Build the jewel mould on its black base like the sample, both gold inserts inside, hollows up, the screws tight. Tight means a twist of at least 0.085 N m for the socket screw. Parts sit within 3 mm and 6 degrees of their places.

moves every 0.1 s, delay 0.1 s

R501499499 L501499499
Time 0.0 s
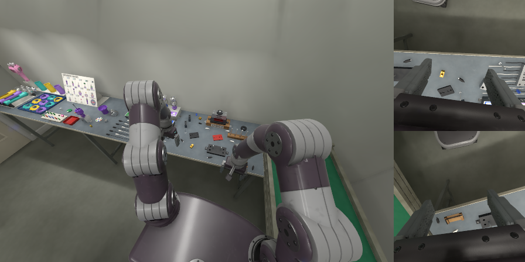C549 R545673323500600501408500539094e549554290 L458666371500600500408500540094e463554328

R501502499 L501502499
R500509499e500510501 L500508499e500510501
R500518498e500518500 L500517498e500518500
R500524498e500524501 L500523498e500524501
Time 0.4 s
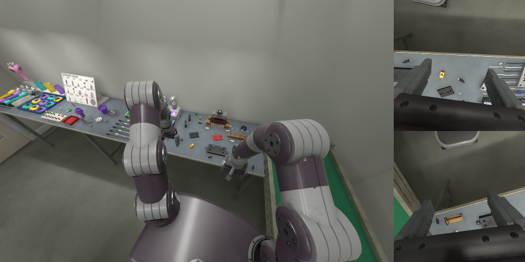C549 R545674323500600500408500539094e549554291 L458667371500600500408500540094e463554329

R501525499e500525502 L501525499e500524502
R501523499e500524502 L501524499e500524502
R501519499e500520499 L501518498e500521499
R500510499e501514496 L500509498e500514496
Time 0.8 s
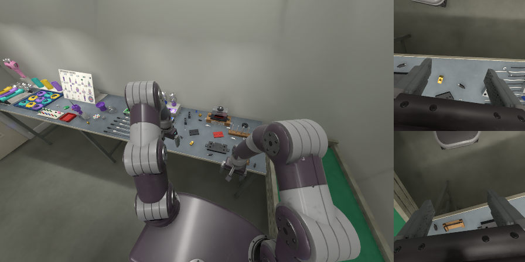C549 R545675323500600500408500539094e549554291 L458668371500600500408500540094e463553329

hold
R500499498
L501499499
hold
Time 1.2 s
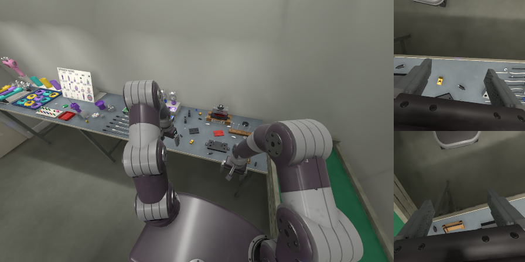C549 R545673324500600500408500539094e549554290 L458666371500600500408500540094e463553328

R501500499500500500460
R505497496500500500460
R512493492500501500460
R525494486500502500489
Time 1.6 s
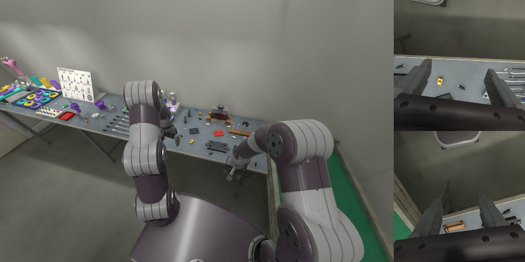C549 R547672322500600500408500539052e551553289 L458666371500600500408500540094e463554328

R539498478500503500500
R549503473500504500500
R555506470500505500500
R557510469500505500500
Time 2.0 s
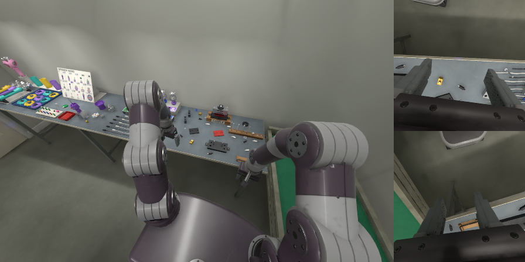C549 R566673313499600501410499544050e563551285 L458666371500600500408500540094e463554328

R556512469500505499500
R556514469500504499500
R556515469500504499500 L500499499
R554517470500504499500
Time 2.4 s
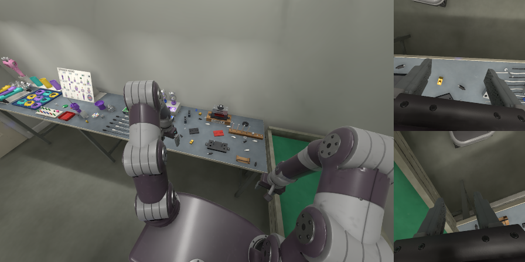C549 R589678301499600501413498550050e580554281 L458666371500600500408500540094e463554328

R550519472499504499500
R539519478499503499500
R525517485500502499500
R512512492
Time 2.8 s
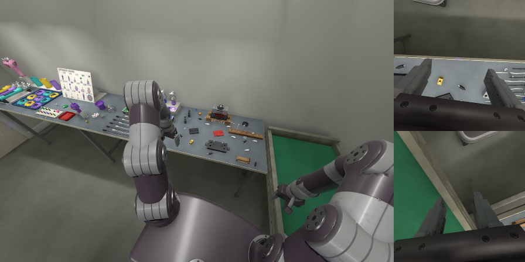C549 R605686292499600501416498554050e593561278 L458666371499600500408500540094e462554329

hold
hold
hold
R500500499
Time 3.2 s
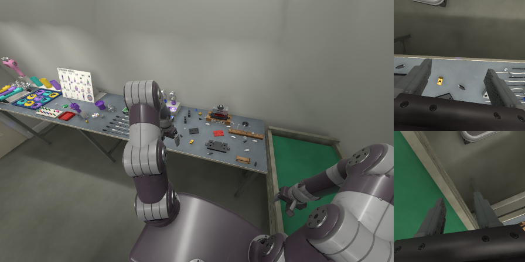C549 R607687292500600501416499554050e595562278 L458666371500600500408500540094e463554329

hold
B501501500
B506504500
B514511501
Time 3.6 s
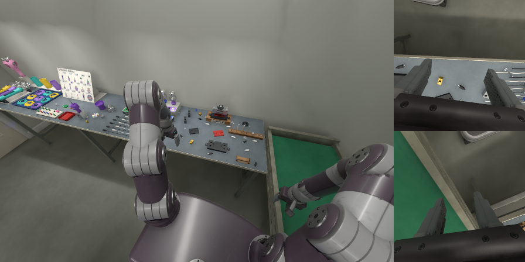C549 R607687292500600501416499554050e595562279 L458666372499600500408500540094e463554330

B524519501
B534526502
B542531502
B548536502
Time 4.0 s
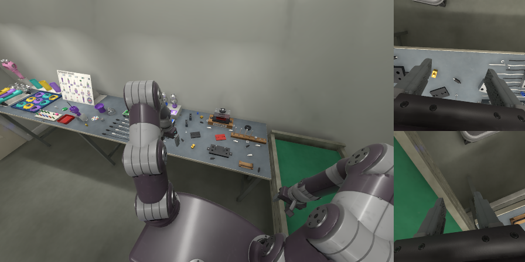C549 R607687292500600501416499554050e595562280 L458666372499600500408500540094e463554330

B551540502
B553541503
B554541503
B552539502
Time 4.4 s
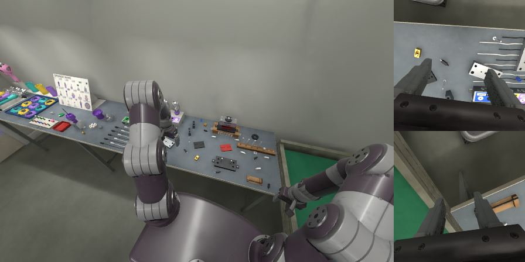C549 R607687292500600501416499554050e595562279 L458666371500600500408500540094e463554329

B548537502
B542532502
R500499496500501500500 B535526502
B526520501
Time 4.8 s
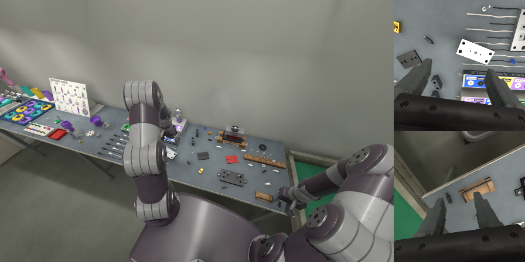C549 R607687291500600501416499554050e596562275 L458667370500600499408500540094e464553325

B516513501
hold
hold
hold
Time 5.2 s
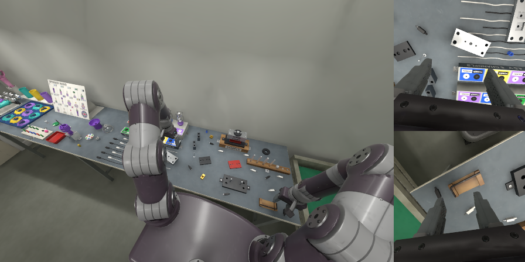C549 R607687290500600500416500554050e595562277 L458667370500600499408500540094e463553327

hold
R500500502
hold
hold
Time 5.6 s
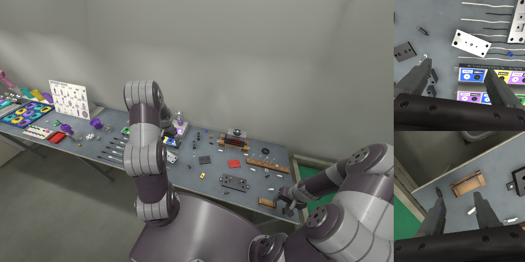C549 R607688292500600501416499554050e595562278 L458666371499600500408500540094e463554328

hold
hold
hold
L501499499500501500490
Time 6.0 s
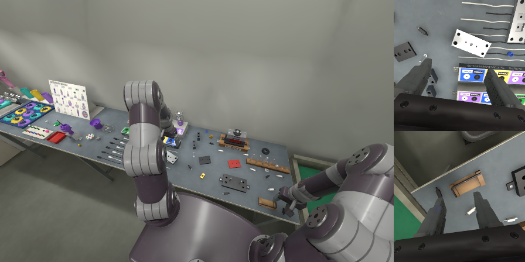C549 R607687292500600501416499554050e595562279 L458666371499600500408500540094e463554329

L507499499500504500500
L515501498500508500500
L529509497500515500500
L541520496500521500500
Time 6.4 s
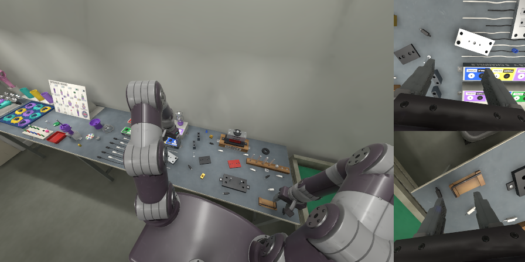C549 R607687292500600501416499554050e595562279 L465668371499600500414500551084e467554329

L548529495500525500500
L551534496500527499500
L552537495500528499500
L552539495500528499500
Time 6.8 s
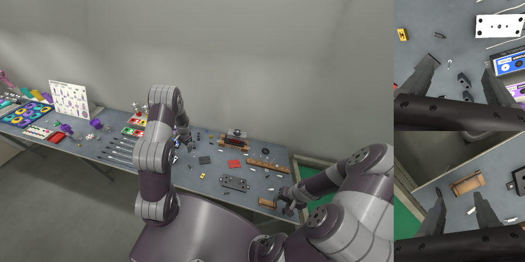C549 R607688291500600501416499554050e595562279 L485682369499600499439500579084e479563336

L551540495501527499500
L549541496501526499500
L545540496500524499500
L539538496500521499500
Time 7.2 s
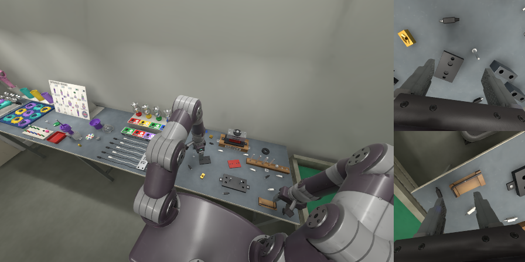C549 R607688291500600501416499554050e594562279 L505699368499600499471500596084e494578340

L527531497501515499500
L515521498501508499500
L506511499500504499500
L501503499500501499500
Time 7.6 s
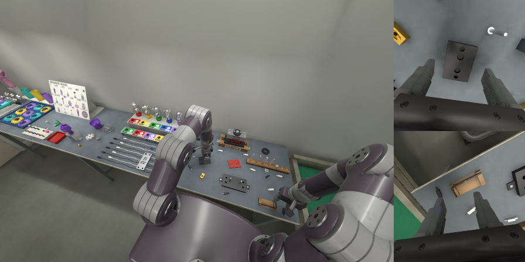C549 R606688291500600501416499554050e594562278 L513708367499600499486500599084e500586341

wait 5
L499499499
hold
hold
hold
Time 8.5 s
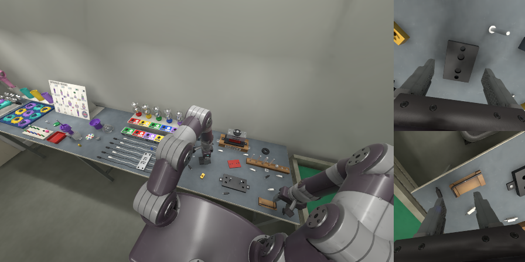C549 R607688291500600501416499554050e594562278 L513709367499600500486500599084e501587342

L499503499500501500488
L498508499
L498514499500501500500
L499517499
L499515499
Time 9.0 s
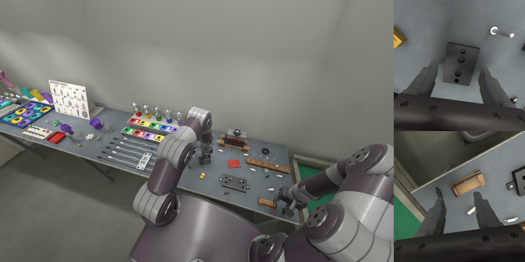C549 R607688291500600501416499554050e594562279 L513713367499600499487501599072e501592343

L499510499
L499505500
hold
L499499499
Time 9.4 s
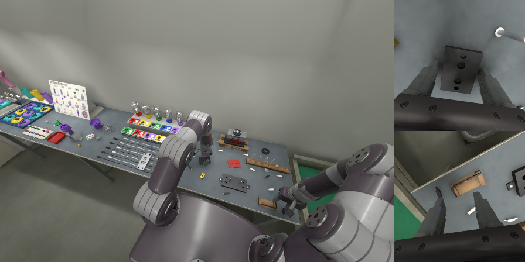C549 R607688291500600501416499554050e594562278 L513717367499600499487501599072e501595343

hold
L499499499500500500460
L500499499500500500460
L500499499500500500460
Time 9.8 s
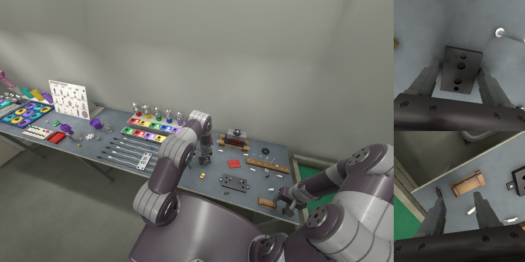C549 R607688291500600501416499554050e594562278 L513717367499600499487500599057e501594343

L500499499500500500490
L499499500500500500490
L499499500500500500490
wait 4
L500491499
L503483497500501500500
